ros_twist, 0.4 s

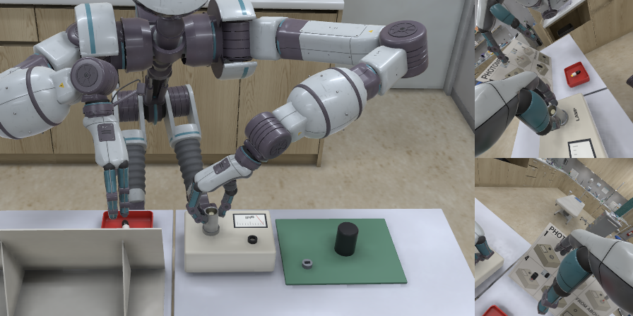R 610 -198 986, 0 0 -100, 100 0 0, 119, tips 21 -14 152, 30 130 154, 6 130 155. L 580 29 862, -1 -1 -100, -4 100 -1, 26, tips 21 -36 153, 30 -82 154, 6 -81 154. Camera 1825 -279 1935, -78 23 -58, 25 97 5

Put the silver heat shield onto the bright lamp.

right_twist: {linear: {x: 0.000, y: 0.000, z: 0.000}, angular: {x: 0.00, y: 0.00, z: 0.00}}
right_gripper: {position: 0.119}
right_thumb: {thumb_x: 0.000, thumb_y: 0.000, thumb_z: 0.000}
right_index: {index_x: 0.000, index_y: 0.000, index_z: 0.000}
right_middle: {middle_x: 0.000, middle_y: 0.000, middle_z: 0.000}
left_twist: {linear: {x: 0.000, y: -0.001, z: -0.005}, angular: {x: 0.00, y: 0.00, z: 0.00}}
left_gripper: {position: 0.024}
left_thumb: {thumb_x: 0.000, thumb_y: 0.029, thumb_z: 0.007}
left_index: {index_x: 0.002, index_y: -0.017, index_z: 0.004}
left_middle: {middle_x: -0.001, middle_y: -0.012, middle_z: 0.004}
